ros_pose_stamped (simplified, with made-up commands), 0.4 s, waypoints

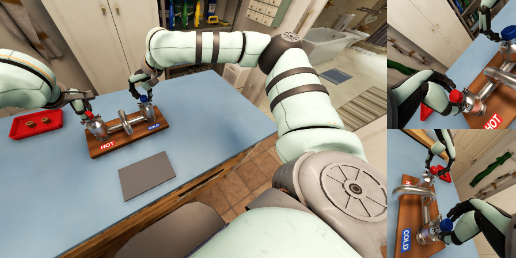R 557 -91 147, -1 -1 -100, 72 69 -1, 34, tips 13 16 105, 20 62 105, 5 63 105. L 547 88 145, -1 -1 -100, -100 4 1, 34, tips 13 -16 105, 20 -63 105, 5 -63 105. Base. Camera 148 -41 466, 49 -36 -79, -49 -87 8
right_pose: {position: {x: 0.5568, y: -0.0915, z: 0.1466}, orientation: {x: -0.394, y: -0.919, z: 0.007, w: 0.001}}
right_gripper: {position: 0.0342}
right_thumb: {thumb_x: 0.0129, thumb_y: 0.0158, thumb_z: 0.1045}
right_index: {index_x: 0.0200, index_y: 0.0624, index_z: 0.1054}
right_middle: {middle_x: 0.0048, middle_y: 0.0627, middle_z: 0.1054}
left_pose: {position: {x: 0.5466, y: 0.0879, z: 0.1450}, orientation: {x: 0.694, y: -0.720, z: 0.001, w: 0.005}}
left_gripper: {position: 0.0343}
left_thumb: {thumb_x: 0.0129, thumb_y: -0.0159, thumb_z: 0.1048}
left_index: {index_x: 0.0195, index_y: -0.0628, index_z: 0.1053}
left_middle: {middle_x: 0.0049, middle_y: -0.0627, middle_z: 0.1055}
base: {forward: 0.0000, left: 0.0000, turn_left: 0.000}

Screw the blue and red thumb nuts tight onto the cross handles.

right_pose: {position: {x: 0.5578, y: -0.0922, z: 0.1467}, orientation: {x: 0.023, y: -1.000, z: 0.001, w: 0.001}}
right_gripper: {position: 0.0347}
right_thumb: {thumb_x: 0.0131, thumb_y: 0.0151, thumb_z: 0.1045}
right_index: {index_x: 0.0199, index_y: 0.0628, index_z: 0.1054}
right_middle: {middle_x: 0.0048, middle_y: 0.0628, middle_z: 0.1054}
left_pose: {position: {x: 0.5484, y: 0.0875, z: 0.1453}, orientation: {x: 0.932, y: -0.363, z: 0.000, w: 0.000}}
left_thumb: {thumb_x: 0.0130, thumb_y: -0.0156, thumb_z: 0.1048}
left_middle: {middle_x: 0.0048, middle_y: -0.0621, middle_z: 0.1054}
base: {forward: 0.0000, left: -0.0001, turn_left: 0.000}
